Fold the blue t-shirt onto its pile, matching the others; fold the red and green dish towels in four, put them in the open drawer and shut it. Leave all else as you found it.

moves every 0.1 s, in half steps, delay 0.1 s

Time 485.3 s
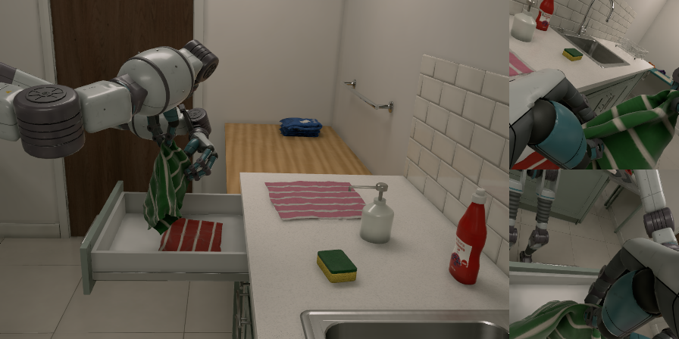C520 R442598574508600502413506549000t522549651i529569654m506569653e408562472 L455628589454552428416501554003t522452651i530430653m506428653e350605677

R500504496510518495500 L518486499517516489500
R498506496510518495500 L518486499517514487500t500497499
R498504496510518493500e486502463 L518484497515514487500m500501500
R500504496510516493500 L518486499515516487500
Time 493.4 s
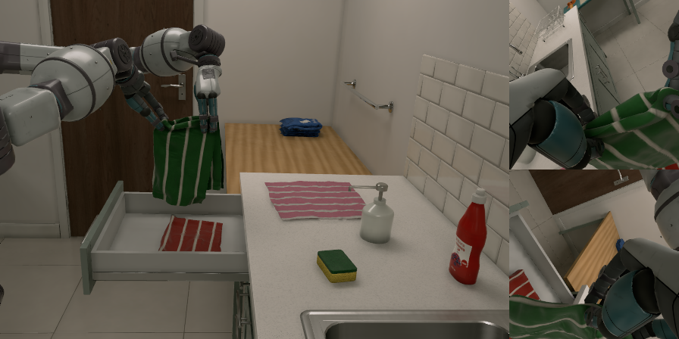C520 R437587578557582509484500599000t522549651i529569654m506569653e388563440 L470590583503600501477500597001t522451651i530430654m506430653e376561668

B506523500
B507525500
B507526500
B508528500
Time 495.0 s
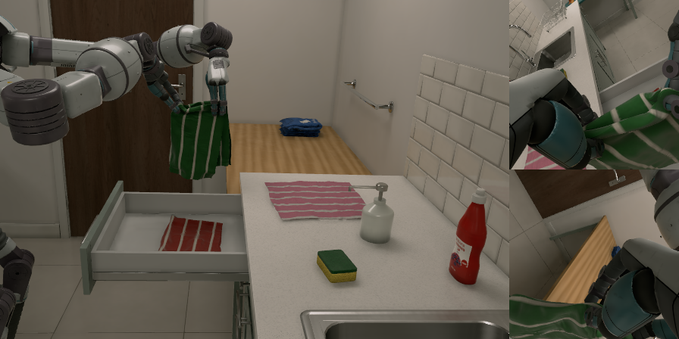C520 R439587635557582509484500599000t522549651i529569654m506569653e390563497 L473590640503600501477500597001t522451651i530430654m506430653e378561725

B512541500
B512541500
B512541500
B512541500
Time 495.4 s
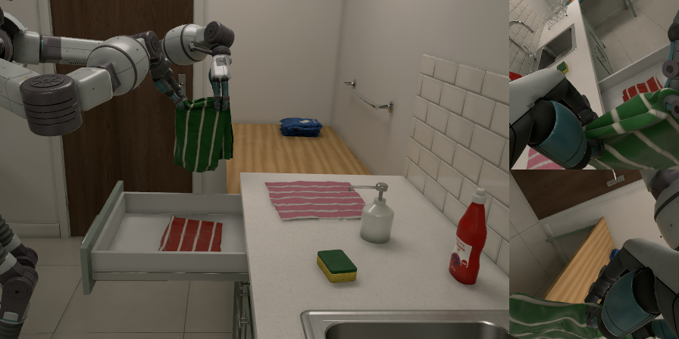C520 R440587653557582509484500599000t522549651i529569654m506569653e391563515 L474590658503600501477500597001t522451651i530430654m506430653e379561743

B511541500
B511540500
B511539500
B511539500
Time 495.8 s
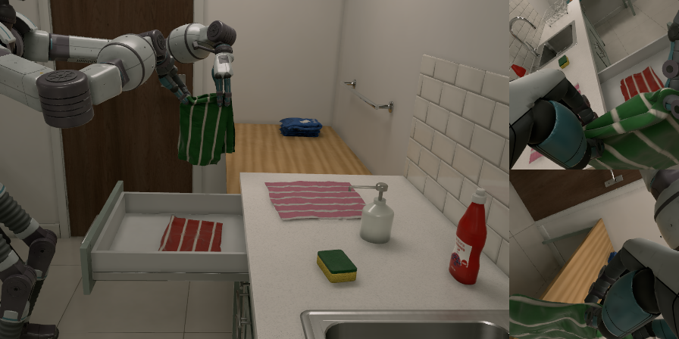C520 R441587671557582509484500599000t522549651i529569654m506569653e392563533 L474590676503600501477500597001t522451651i530430654m506430653e380561761

B511538500
B510537500
B510535500
B510534500
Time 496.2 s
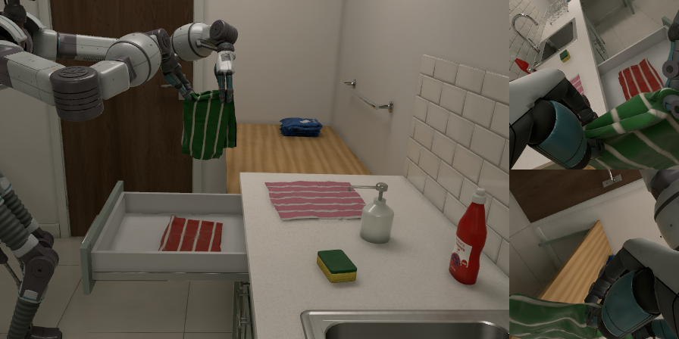C520 R441587688557582509484500599000t522549651i529569654m506569653e393563550 L475590693503600501477500597001t522451651i530430654m506430653e380561778

B510533500
B509532500
B508530500
B508528500
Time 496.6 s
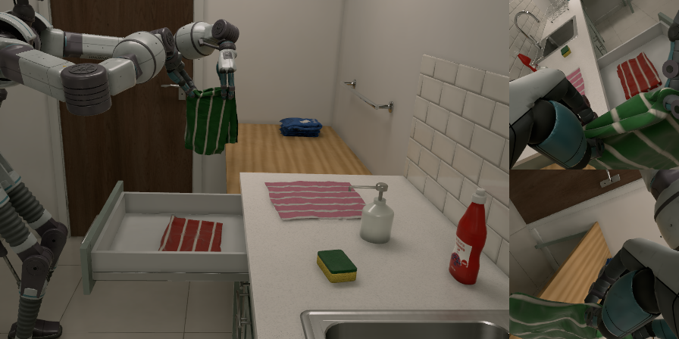C520 R442587703557582509484500599000t522549651i529569654m506569653e393563565 L476590708503600501477500597001t522451651i530430654m506430653e381561792

B507526500
B507524500
B506522500
B506520500
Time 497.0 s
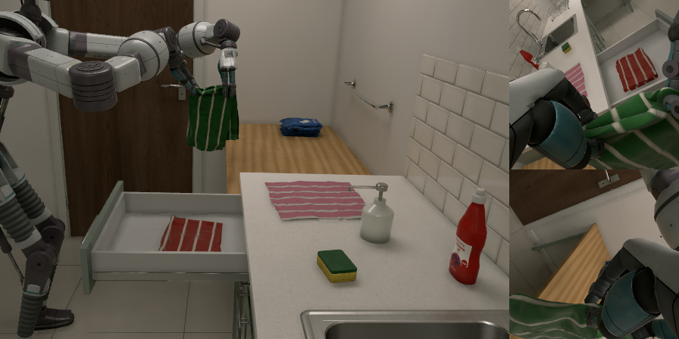C520 R442587714557582509484500599000t522549651i529569654m506569653e394563576 L476590720503600501477500597001t522451651i530430654m506430653e381561804

B505518500
B504516500
B504513500
B503511500
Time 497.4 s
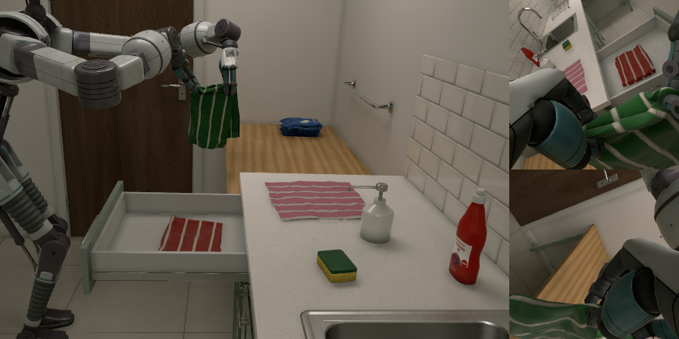C520 R443587723557582509484500599000t522549651i529569654m506569653e394563585 L476590728503600501477500597001t522451651i530430654m506430653e382561812

B503509501
B502507500
B501504500
hold
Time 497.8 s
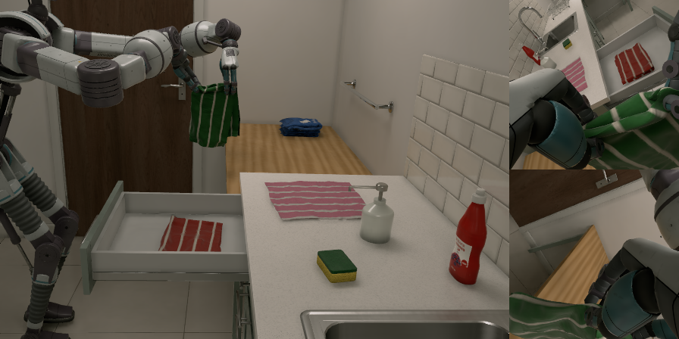C520 R443587727557582509484500599000t522549651i529569654m506569653e394563589 L477590732503600501477500597001t522451651i530430654m506430653e382561817

B505500500
B513501500
B524501500
B535501500
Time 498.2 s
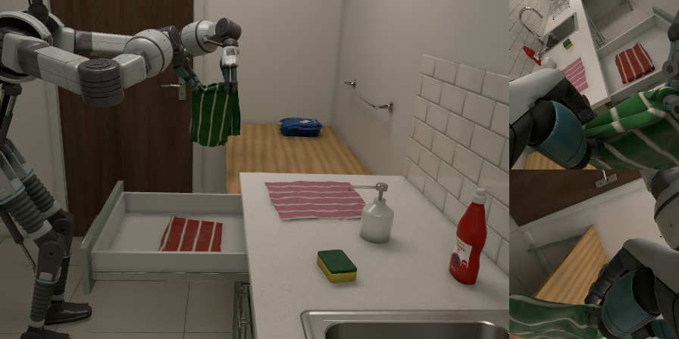C520 R444586727557581509484500599000t522549651i529569654m506569653e396563590 L478589733504600501477500597001t522451651i530430654m506430653e384561818

B544502499
B552502499
B558502499
B563502500
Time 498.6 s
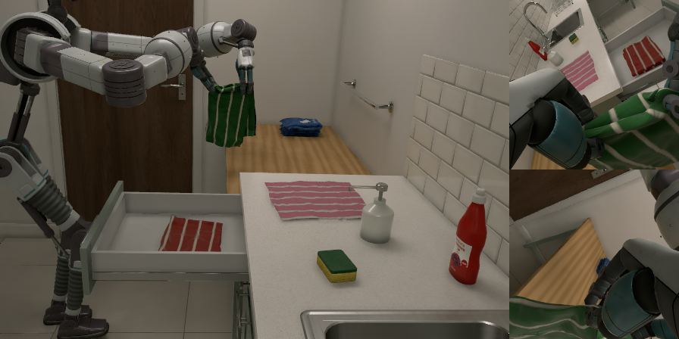C520 R462587732557582509484500599000t522549651i529569654m506569653e413563594 L496590738504600501477500597001t522451651i530430654m506430653e401561822

B567502499
B569502499
B569503499
B567503500
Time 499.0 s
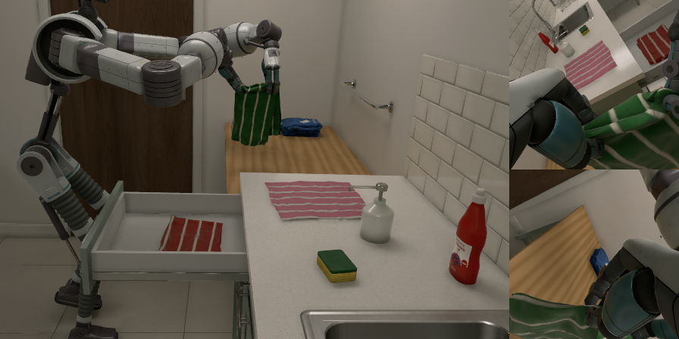C520 R489587739557582509485500599000t522549651i529569654m506569653e440563601 L523590744504600501478500597001t522451651i530430654m506430653e429561829

B564502499
B560502499
R496498498500500500500 B554502499
B547502500
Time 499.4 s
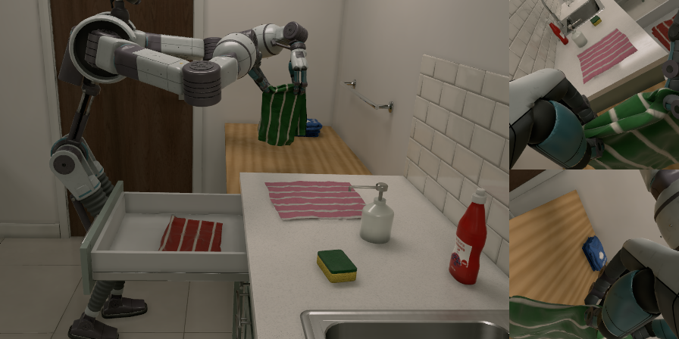C520 R516587746557582509485500599000t522549651i529569654m506569653e467563609 L550590752503600501478500597001t522451651i530430654m506430653e456561836

B538501500
B528501500
B518501500
B508500500
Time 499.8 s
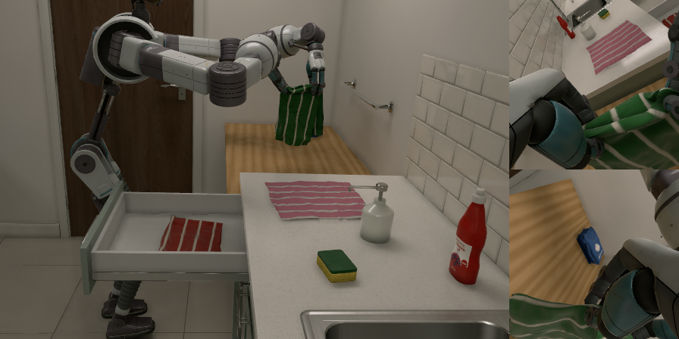C520 R534588751556582509485500599000t522549651i529569654m506569653e483563613 L567591756503600501478500598001t522451651i530430654m506430653e472561841

hold
hold
hold
hold
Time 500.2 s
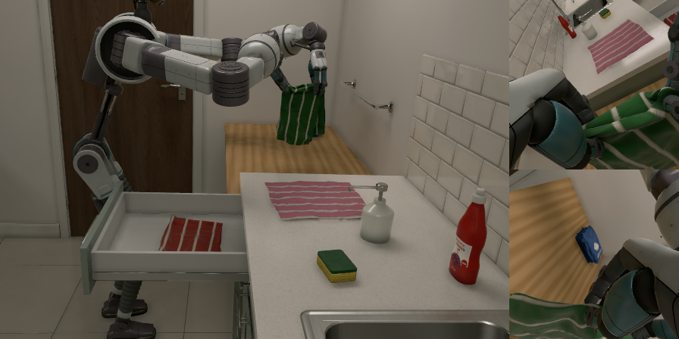C520 R534587751557582509485500599000t522549651i529569654m506569653e485563614 L568590756503600501478500598001t522451651i530430654m506430653e474561841

hold
hold
hold
hold
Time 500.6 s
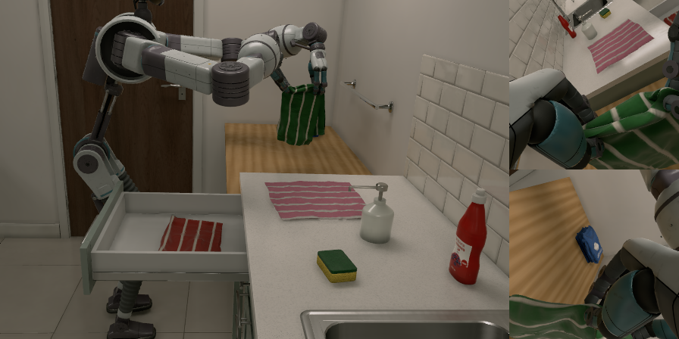C520 R535587751557582509485500599000t522549651i529569654m506569653e485563614 L568590756503600501478500597001t522451651i530430654m506430653e474561841

hold
hold
hold
hold
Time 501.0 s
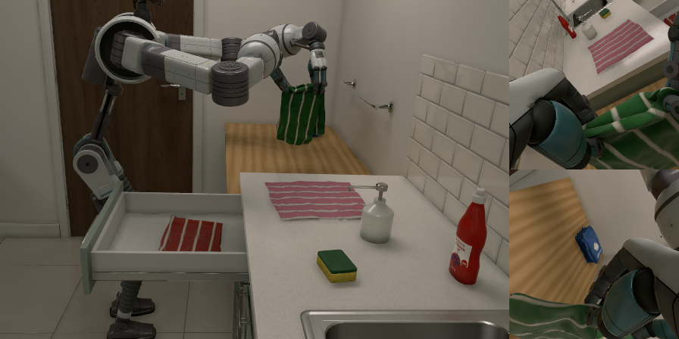C520 R534587751557582509485500599000t522549651i529569654m506569653e485563614 L568590756503600501478500598001t522451651i530430654m506430653e474561841

hold
R498504522 L498504522
R497508546 L497508544500502498500
R496514560 L496514558500502496500
